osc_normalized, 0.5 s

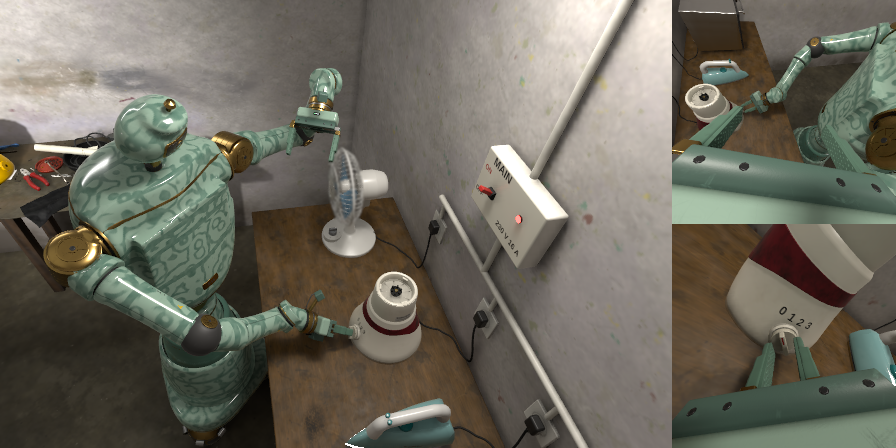R 529 158 58, 66 54 -51, 70 -22 67, 28. L 267 327 507, 28 -74 -61, -94 -34 -2, 110. Camera 792 -428 1196, -34 60 -72, 84 54 6

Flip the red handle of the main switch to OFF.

[-0.243, -0.268, 0.283, 0.195, 0.288, -0.169, -0.23, 0.407, -0.218, 0.218, -0.479, 0.008, -0.009, -1.00]
